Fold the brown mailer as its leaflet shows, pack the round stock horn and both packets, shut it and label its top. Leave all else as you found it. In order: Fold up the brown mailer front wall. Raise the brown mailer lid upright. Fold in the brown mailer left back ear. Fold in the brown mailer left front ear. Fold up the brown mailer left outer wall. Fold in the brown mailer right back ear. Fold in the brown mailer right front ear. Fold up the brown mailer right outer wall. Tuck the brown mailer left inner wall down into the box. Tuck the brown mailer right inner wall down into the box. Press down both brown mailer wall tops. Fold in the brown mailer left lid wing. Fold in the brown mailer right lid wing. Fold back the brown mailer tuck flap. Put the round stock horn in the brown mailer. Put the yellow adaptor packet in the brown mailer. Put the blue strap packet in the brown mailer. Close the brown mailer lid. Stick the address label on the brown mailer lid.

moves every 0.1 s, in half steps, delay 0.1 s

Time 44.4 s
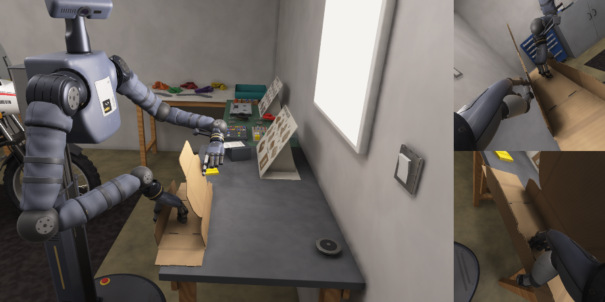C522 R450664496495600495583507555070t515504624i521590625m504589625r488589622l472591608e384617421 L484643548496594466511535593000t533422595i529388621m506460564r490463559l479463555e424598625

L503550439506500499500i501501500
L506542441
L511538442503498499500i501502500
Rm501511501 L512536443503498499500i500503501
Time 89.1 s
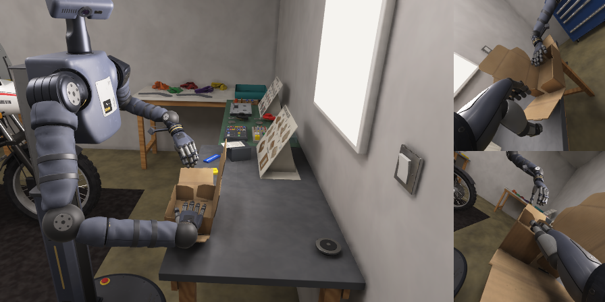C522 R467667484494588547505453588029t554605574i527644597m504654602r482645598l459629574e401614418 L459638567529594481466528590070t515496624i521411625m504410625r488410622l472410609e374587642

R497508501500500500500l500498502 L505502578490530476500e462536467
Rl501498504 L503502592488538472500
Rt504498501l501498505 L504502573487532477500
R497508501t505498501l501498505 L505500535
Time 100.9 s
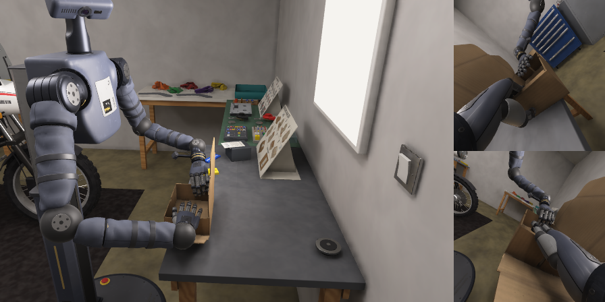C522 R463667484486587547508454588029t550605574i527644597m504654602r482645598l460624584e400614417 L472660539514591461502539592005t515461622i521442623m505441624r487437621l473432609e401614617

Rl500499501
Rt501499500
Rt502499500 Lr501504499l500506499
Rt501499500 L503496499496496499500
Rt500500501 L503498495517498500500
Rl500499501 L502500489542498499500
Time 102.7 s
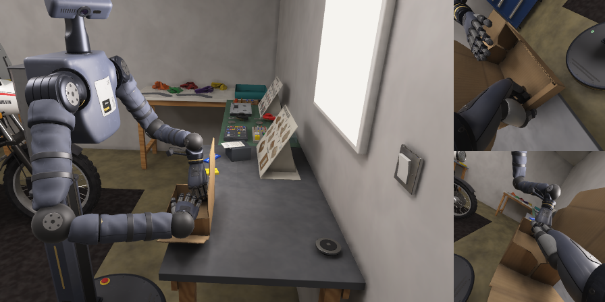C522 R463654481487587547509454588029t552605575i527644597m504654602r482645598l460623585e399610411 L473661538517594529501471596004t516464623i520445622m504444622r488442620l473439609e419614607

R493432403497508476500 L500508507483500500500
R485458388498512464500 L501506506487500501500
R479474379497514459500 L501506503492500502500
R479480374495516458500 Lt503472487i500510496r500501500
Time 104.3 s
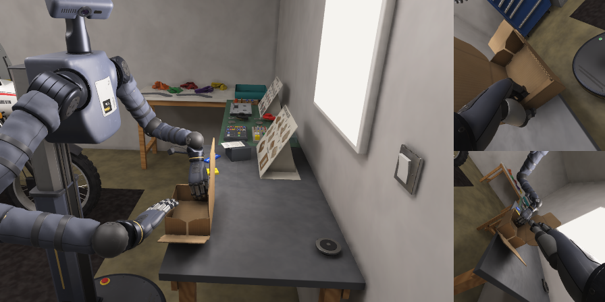C522 R458635432542582538501458591030t557603575i527643598m504654602r482645598l460622585e364590395 L473661538516597516501483599004t516462623i521443623m504443624r488442620l473439609e415613612

Rt462410541i496472518m500465515r504475518l509488513
Rt441424523m500472509r503479512l510484514
Rt452455506i499491504m500484503r502484508 Lt504473487m500509496
Rt476479497r501488504
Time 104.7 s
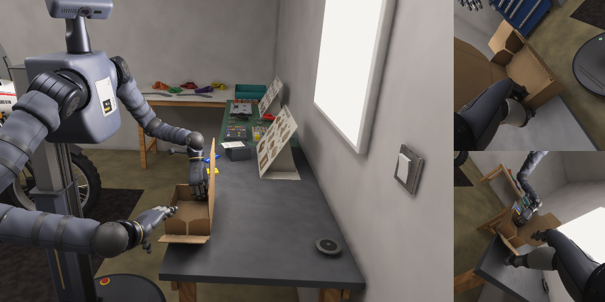C522 R458635432542582538501458591088t541509626i521609623m504613624r486619617l468612597e364590395 L473661538516597516501483599004t516462623i521443623m504443624r488442620l473439609e415613612

Rt491492498
Rt495496499
Rt498499499l501500501
Rt499500500
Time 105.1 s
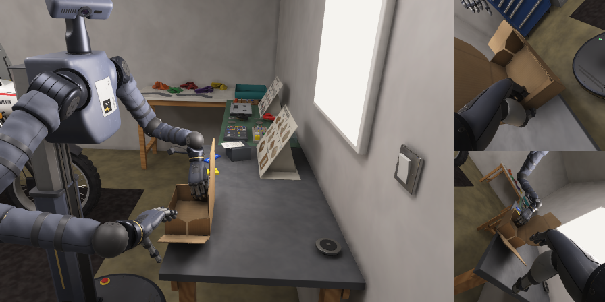C522 R458635432542582538501458591096t517488623i521606624m504606625r487608621l471604602e364590395 L473661538516597516501483599004t516462623i521443623m503443624r488442620l473439609e415613612

R507522497t500508501i500488501m500490500r500491500l501494504
R516558491500502500500t500515501i500485501m500487500r500487500l500491505
R520580492501504498500t500514501m500487500r500488500l500491505
R518580495503504499500t500506500m500494500r500495500l500493503
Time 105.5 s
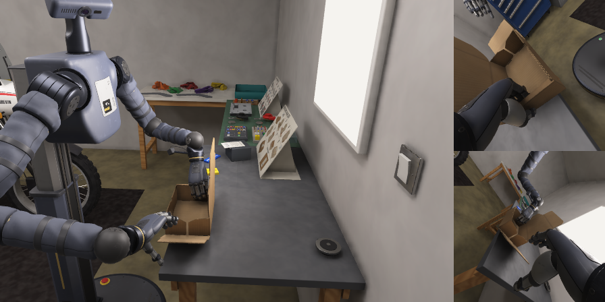C522 R459640431542582538502458591086t515495624i521595625m504598625r487599622l472599605e366593397 L473661538516597516501484599004t516462623i521443623m503443624r488442620l473439609e415613612

R513570502504502501500t500504500i500497500r500495500e526534522
R509558508507500500500t500501500i500499500m500498500e525530520
R505538518510500500500 Lt503474488i499511496m501509496
R505516525507500500500i500501500
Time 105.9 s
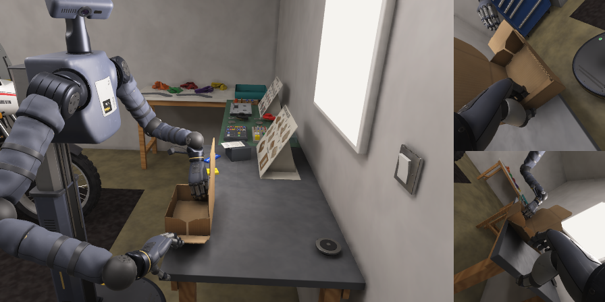C522 R462655432543581541503454589072t515503624i521589625m504592625r487592621l473590609e372601402 L473661538516597516501483599004t516462623i521443623m503443624r488442620l473439609e415613612

R503494531507500500500
R505476535507500500500
R509468540507500500500
R512466547507500500500m500501501
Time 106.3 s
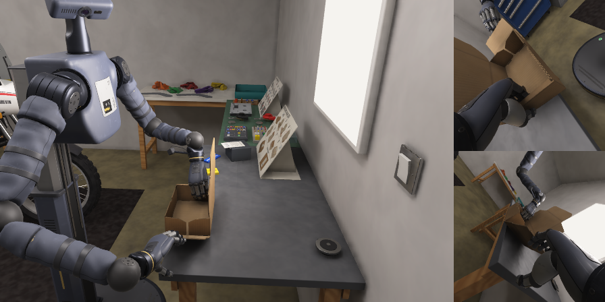C522 R462656437543578545503449586072t515503624i521590625m504590625r487591621l473590609e372604404 L473661538516597516501483599004t516462623i520443623m504443624r488442620l473439609e415613612

R516466555507500500500
R517466560509500501500e504506505
R519468564509500501500e507508507 L500508500502500501500
R521470565510500500500e510514514
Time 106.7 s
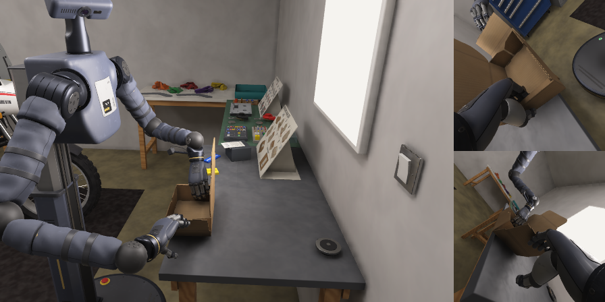C522 R465647449543575551502443582073t515503624i521590625m504590626r487591621l473590609e372605406 L473661538516597516501483599004t516462623i520443623m504443624r488442620l473439609e415613612

R520478567512500501500e513520521
R520486567512500501500e515524525
R521492565513500499500e517526528
R519500564513500499500
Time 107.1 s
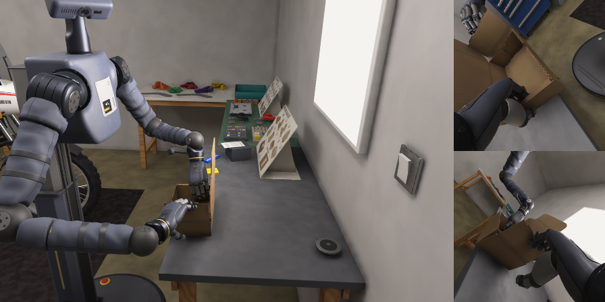C522 R469642463543570556503437577072t515503624i521590625m504590626r487591621l473590609e375609410 L473661538516597517501483599004t516462623i520443623m504443624r488442620l473439609e415613612

R519510561510500500500
R517516560510500500500
R513520555510500500500i500502500
R508522549507502500500
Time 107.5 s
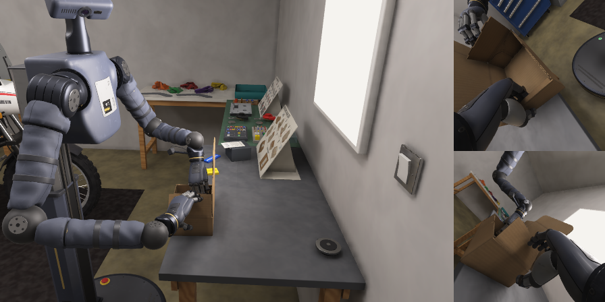C522 R473643476543565562502430572072t515503624i521588625m504591626r487591621l473590609e379615417 L473661538516597517501483599004t516462623i520443623m504443624r488443620l473439609e415613612

R505526539496502499500i501503500
R504526527480500501500
R500526517473500501500
R500526510473500501500
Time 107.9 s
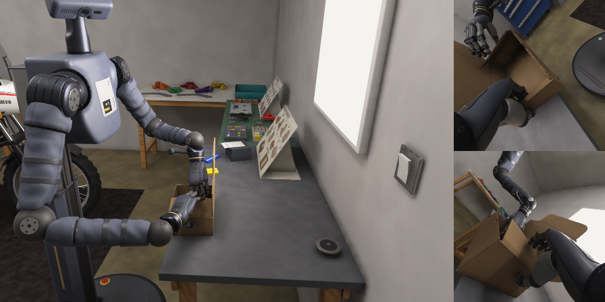C522 R474647484544565562502430572073t515503624i521591625m504591626r487591621l473590609e381618422 L473661538516597517501483599004t516462623i520443623m504443624r488443620l473439609e415613612

R500530507480500501500
R502530504487500501500
R501526503i501499500
Ri501499501
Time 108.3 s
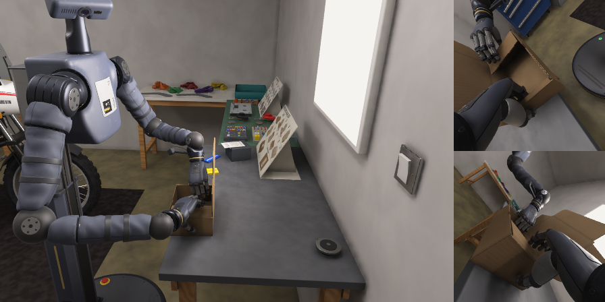C522 R474653486543575550503443582073t515503624i521592625m504591626r487591621l473590609e382617420 L473661538516597517501483599004t516462623i520443623m504443624r488443620l473439609e415613612

hold
Ri500498501
Ri500498500
R502500501492498504500t500509500i500502499m500492499r500491500l500492500e511490483
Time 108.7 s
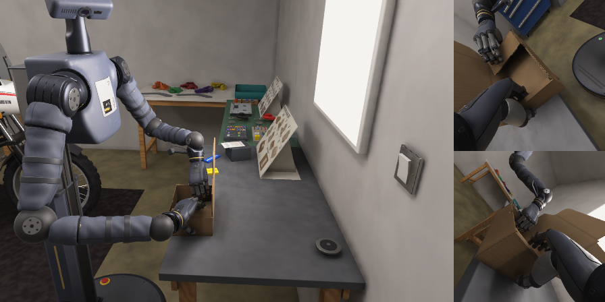C522 R474656486543576549503444583073t515503624i522592626m504591626r487591621l473590609e382617421 L473661538516597517501483599004t516462623i520443623m504443624r488443620l473439609e415613612

R502500504482494509500t500513500m500488499r500488500l500488500
R502502504472492512500t500512500i500502500m500488500r500488500l500489500
R502506501469492517500t500505500i500495501m500499500r500501500l500503500
R500508500469492520500t500506500r500504500
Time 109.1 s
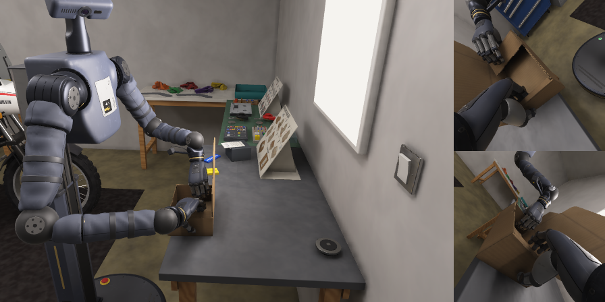C522 R474656486539581543503452588066t515508624i521593625m504584625r487581621l473580609e387614416 L473661538516597517501483599004t516462623i520443623m504443624r488443620l473439609e415613612

R498512499469494520500t500506500i500492500m500500499r500502500l500503500
R499514497471494521500
R501512496474496521500t501504500i500495500m500496500r500497500l500497500
R502508497480498515500t501505499i500495500m500496500r500496500l500497500
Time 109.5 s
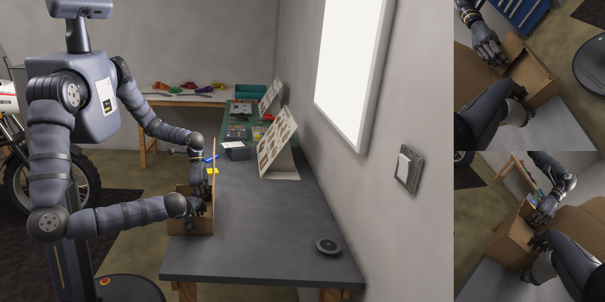C522 R473658485523595523503476597055t515515624i521587626m504584625r487582622l473583609e397611412 L473661538516597517501483599004t516462623i520443623m504443624r488443620l473439609e415613611

R501504498490498508500m500495500l500497500
Rt500504499i500496499r500497500l500497500
Rt500503500i500496500m501495500r500497500l500497500 Lt503475489i500512495r500501500
Rt500503500i500496500r500497500l500497500
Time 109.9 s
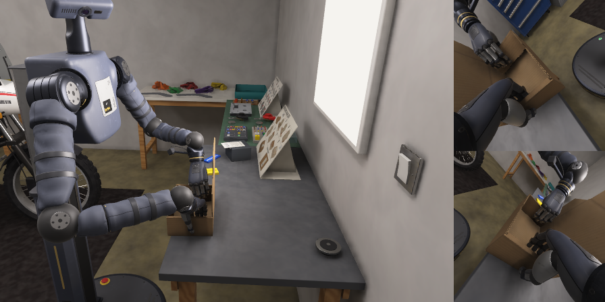C522 R473659485515598514503485599048t516519624i521583626m503581625r487578622l473580609e402610413 L473661538516597517501483599004t516462623i520443623m504443624r488443620l473439609e415613611

Rt500504500m501495500r500497500
Rt500504500i500497500r500497500l500498500 L500500500500500500500
Rt500505500m500496500l500498500
Rt500506499i500497499m500495499r500498500l500498500
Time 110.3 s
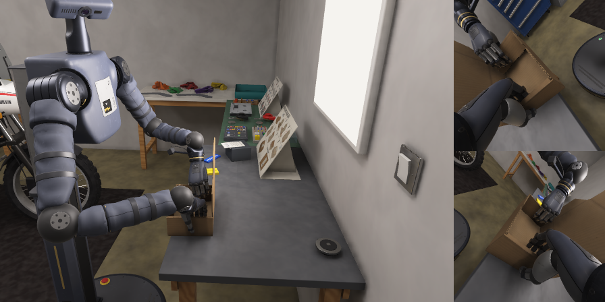C522 R473660485515598514503485599044t515521624i521580626m504578625r487575622l472577609e402610413 L473661538516597516501483599004t516462623i520443623m504443624r488443620l473439609e415613612

Rt501508499i500496500r500499500l500498500
Rt501509498m500495499r500499500
Rt501510498i500496500m500495499r500498500l500498500 Lt502480492i500509496m501508496
Rt501512498i500495499m500494499 Lt501484494i500507497m501507496
